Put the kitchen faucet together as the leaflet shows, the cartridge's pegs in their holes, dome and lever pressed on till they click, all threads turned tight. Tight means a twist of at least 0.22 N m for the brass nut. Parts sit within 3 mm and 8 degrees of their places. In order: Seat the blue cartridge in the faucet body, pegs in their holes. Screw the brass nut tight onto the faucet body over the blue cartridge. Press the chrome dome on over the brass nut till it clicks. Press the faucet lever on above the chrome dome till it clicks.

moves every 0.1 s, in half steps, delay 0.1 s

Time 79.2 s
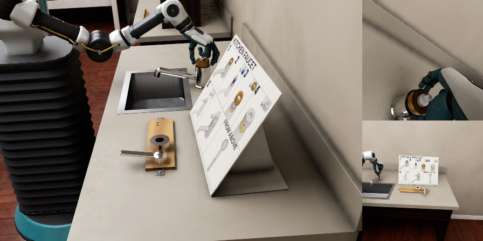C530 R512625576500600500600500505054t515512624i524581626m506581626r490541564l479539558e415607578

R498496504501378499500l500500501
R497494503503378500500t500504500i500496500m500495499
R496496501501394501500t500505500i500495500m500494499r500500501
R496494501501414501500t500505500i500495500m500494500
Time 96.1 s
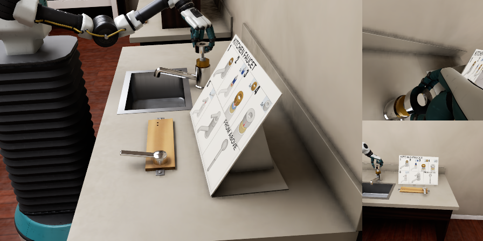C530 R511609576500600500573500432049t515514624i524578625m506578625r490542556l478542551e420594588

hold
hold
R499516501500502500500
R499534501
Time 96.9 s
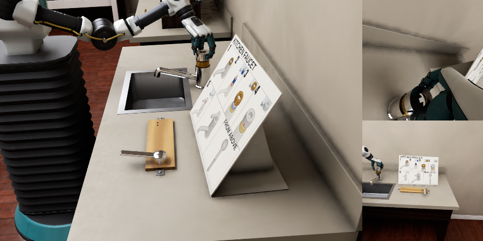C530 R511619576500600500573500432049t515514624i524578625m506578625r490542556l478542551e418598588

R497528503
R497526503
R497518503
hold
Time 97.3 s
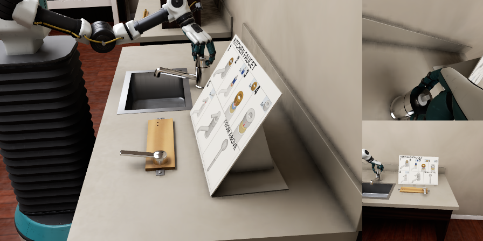C530 R511624576500600500573500432049t515514624i524578625m506578625r490542556l478542551e417601588

hold
R497516503t505545485i497477495m499477493r500501500
R496528504t506548482i497475494m499476492
R496540504t506549482
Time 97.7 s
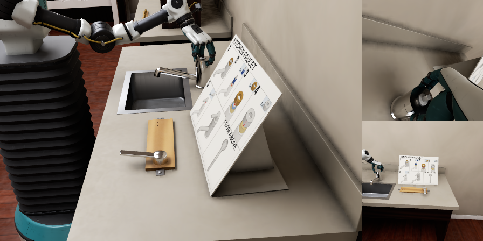C530 R511624576501600500573499432048t514514624i524578625m506577625r490543556l478542551e416601588

R493548504i498474493
R496548504t505549482m500475492
R496546504
hold
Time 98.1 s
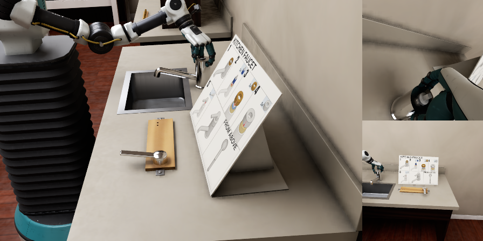C530 R511625576503600500573497431048t514514624i524577625m507577624r490543556l478542551e416601588

hold
R496530504
R497518503
R500506503
R500496503
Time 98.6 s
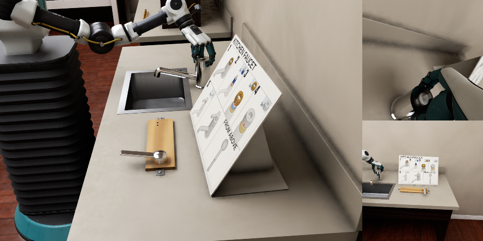C530 R511625576502600500573499431048t514514624i524577625m507577624r490543556l478542551e416601588

R497492503
R497488503
hold
hold
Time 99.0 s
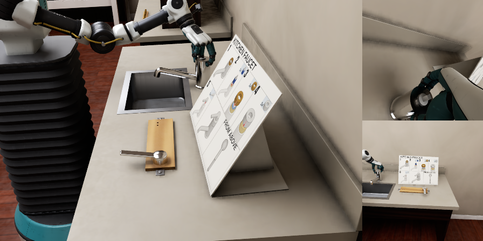C530 R511624576500600499573499431048t514514625i524577625m507577625r490543556l478542551e416601588

hold
R497494503t502527495i498487498m499488497
R497496503t500499500i500499500m500499500
Rt500498500i500502500m500502500
Rt500496500i500504500m501504500
Rt501492499i500509500m500508500r500499502l500499501
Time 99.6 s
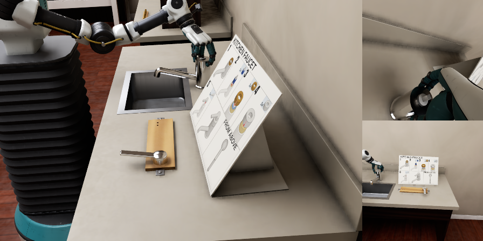C530 R511624576501600500573499432053t514511625i524579625m506579625r490543556l478542551e416601588

Rt501495499i500509500m500509500r500498504l501498505
Rt501499500i500503500m500504500r500499503l500499503
Rt500503500i499497500m500498500r500499506l501498505
R499498501t500504500l500499504
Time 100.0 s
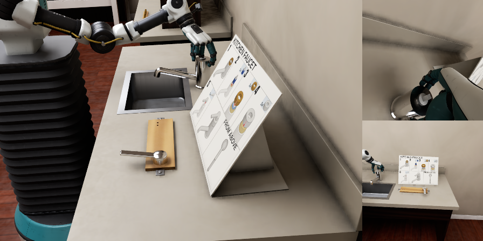C530 R511624576500600500573500432065t515506624i524587625m507587625r490541560l478541554e417601588

R499484501r500499505
R499460501i500499500r500500502l500500502
R493434490t501506500i500497500m500498500r500500502
R487418471t501521498i499490499m500490498r500500499l501500499
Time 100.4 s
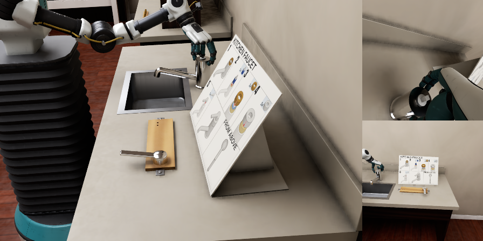C530 R511620576500600500573500432059t515510624i524583625m507583625r490540565l478539559e418599588

R479428438500504500500t501509500i500495500m500495500r500500501l501500500
R469456406500506500500t500496500i500501500m500501500l500500501
R463486385500508500500m500504501
R461498376499508501500l500500501
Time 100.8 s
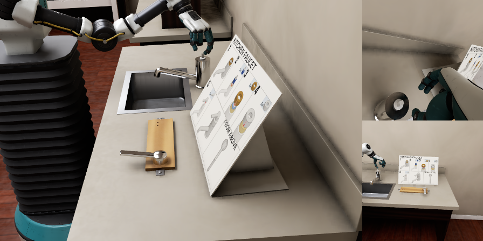C530 R507609563500600500571500430047t516517624i523579625m507579625r490540566l479539559e419601580

R461502379499508501500
R461504379500508500500
R461508379500508500500
R461512379500506500500
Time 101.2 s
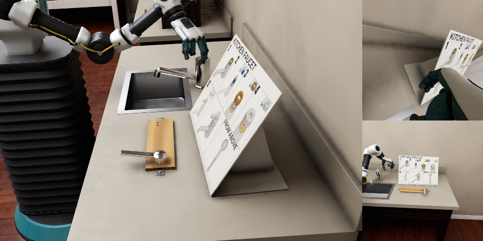C530 R500611539500600500568500426053t515513624i523581625m507580625r490540566l479539560e417607564

R461516379500506500500
R461520379500508500500
R462520381500508500500
R462522381499508501500
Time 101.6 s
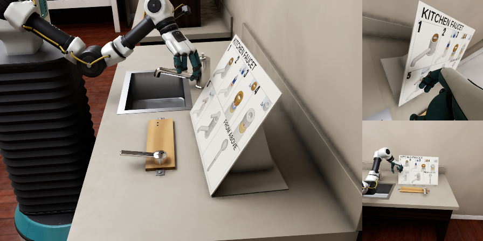C530 R493614516500600501564500423053t515513624i523581625m507580625r490540566l479539560e412612545

R462522381499508501500
R460522382500508500500
R460520382499508499500
R462520381499506499500
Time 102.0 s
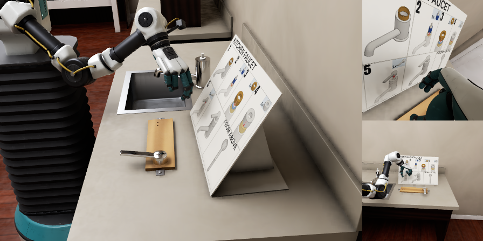C530 R487619493500600501560501420053t515513624i523581625m507580625r490540566l479539560e403612527

R462522381499508499500
R462522381500508500500
R460522382500508500500
R463522385500506500500
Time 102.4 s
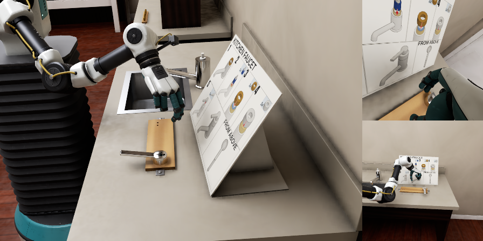C530 R480624470500600501556501417053t515513624i523581625m507580625r490540566l479539560e394608511

R469526406499506499500
R478530437
R487524468
R492512488
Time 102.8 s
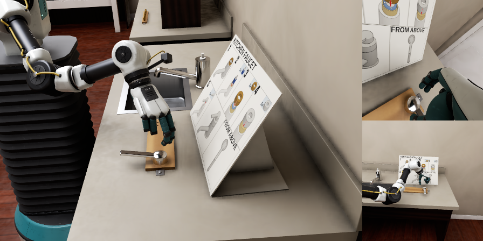C530 R475630454500600501554501416053t515513624i523581625m507580625r490540566l479539560e390605505

hold
hold
hold
R499512501500502500500
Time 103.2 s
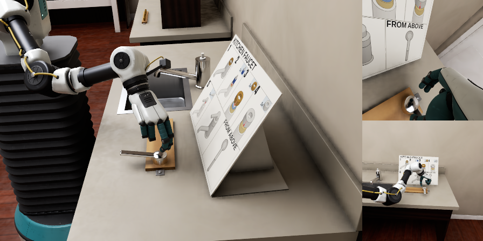C530 R474631453500600500554500416053t515513624i523581625m507580625r490540566l479539560e389605505

R497530500
R496544501
R496542501
R497538503
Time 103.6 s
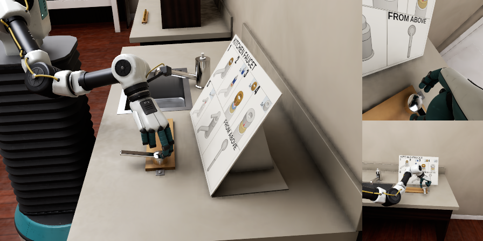C530 R474639452500600501553501415053t515513624i523581625m507580625r490540566l479539560e389607506

R499528501
R497516503
R497506503
hold
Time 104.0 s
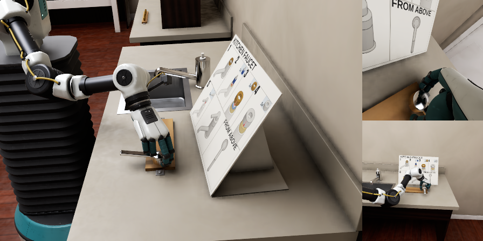C530 R474643452500600500553500415053t515513624i523581625m507580625r490540566l479539560e388609507

Rt500506500i500495500m500495500
hold
Rm500495500
Rt500504500i500496500m500495500
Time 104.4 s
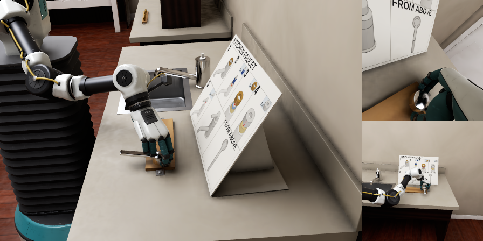C530 R474643452500600500553500415043t515518624i523576625m506576625r490540566l479539560e388609507

Ri500496500m500495500
Rt500503500i500496500m500495500
Rt500503500i500496500m500495500
Rt500503500i500496500m500501500
Rt499500500i500501500m500499500
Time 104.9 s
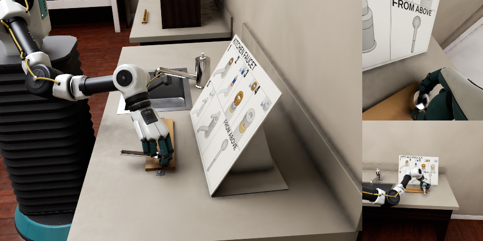C530 R474643452500600500553500415036t515520624i523572625m507571625r490540566l479539560e388609507

Rt501514498i500495499m500493498r500500499l500500499
Rt502528492i499488497m499485495r500500497l500500497
Ri499487497l501500497
R499494501t502527492i498486497m499485495r500500497
R499490501r500500497l501501498
R499482501l501500498
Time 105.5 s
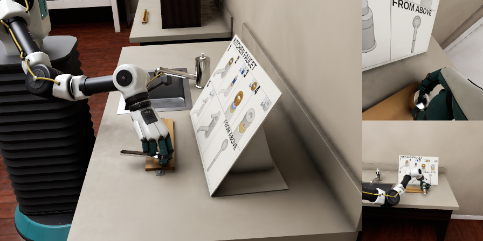C530 R474643452500600500553500415032t516523624i523570625m506570625r490540563l479539557e388609507

R499470501r500500497l500500498
R497460503r500500497l500500498
R497446503t502529490i499486496m500485494l500500498
R497436503t503533488i499484495m500483493r500501497l500501498
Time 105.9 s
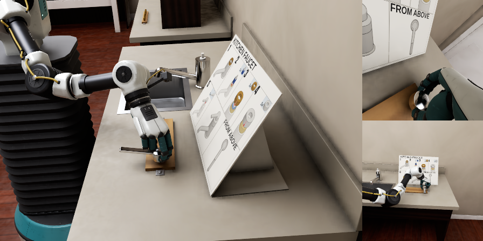C530 R474639452500600500553500415032t516523624i523570625m506569625r491540559l479540554e388607506

R499438501l500501498
R499452501t503534488i498483495m500482493r499501498
R497474503t503537485i497481494m499480492r499501499l500501499
hold
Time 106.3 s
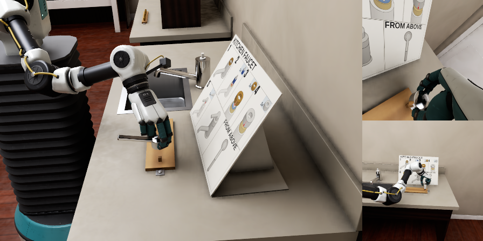C530 R474629452500600500553500415031t516523624i524569625m507569625r490541557l479541552e390604505

Rr500502499
hold
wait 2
R502482517
R508472536
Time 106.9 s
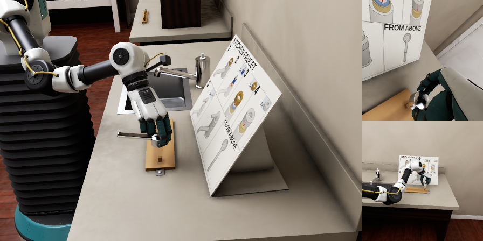C530 R474629452500600500553500415031t515523624i524569625m505569625r490543556l478541551e390604505

R519466569
R525470593
R531470612
R531472615
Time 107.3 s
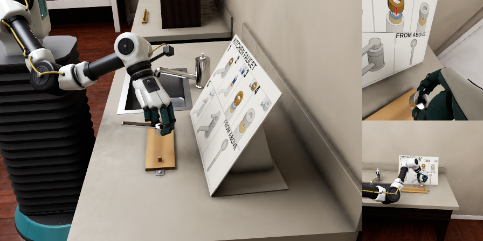C530 R478624465500600500553500415031t515523624i524569625m505569625r490543556l478541551e395608512

R531472615
R530472613
R531470615
R531472615
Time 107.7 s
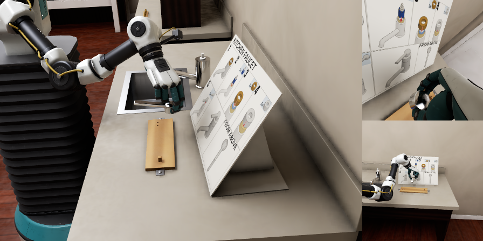C530 R484619487500600500553500415031t515523624i524569625m505569625r490543556l478541551e405611528

R531472615
R531472615
R531472615
R531472615
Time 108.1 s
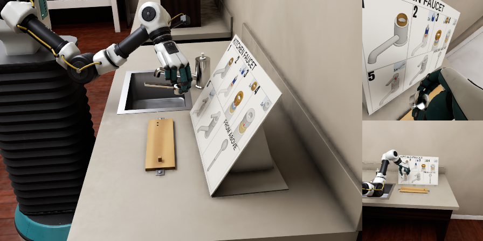C530 R491615508500600500553500415031t515523624i524569625m505569625r490543556l478541551e413610546

R533472613500498500500
R531470615
R531470615
R531472615
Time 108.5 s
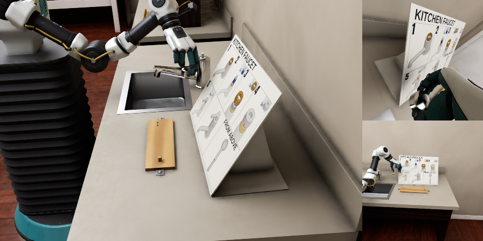C530 R497610529500600500553500415031t515523624i524569625m505569625r490543556l478541551e419605563

R531474615
R531476615
R533478616501500501500
R533482613500500503500
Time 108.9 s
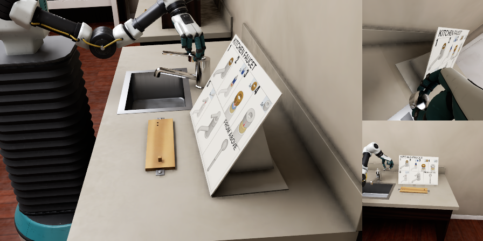C530 R504606551500600500553500415031t515523624i524569625m505569625r490543556l478541551e422597578

R532486609
R528490602500498503500
R520494582500498503500
R513496559
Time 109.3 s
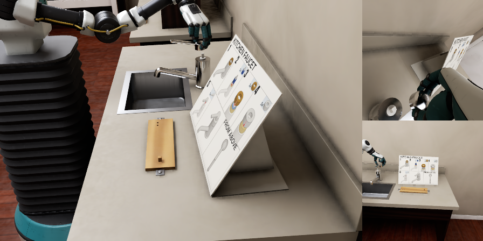C530 R510604571498600500554501416031t515523624i524569625m505569625r490543556l478541551e424586587

R507496531
hold
R497496503500500500500
hold
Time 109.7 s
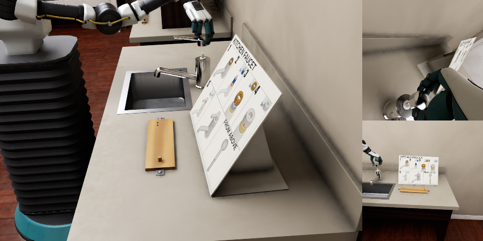C530 R511604576497600500554501416031t515523624i524569625m505569625r490543556l478541551e424584589

hold
hold
R497516503499500501500
R500536503
R499546501
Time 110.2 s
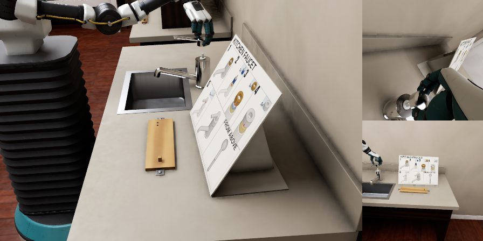C530 R511606576497600499554501416031t515523624i524569625m505569625r490543556l478541551e424585589

R499536501499502501500
R499530501
R497528503
R497518503
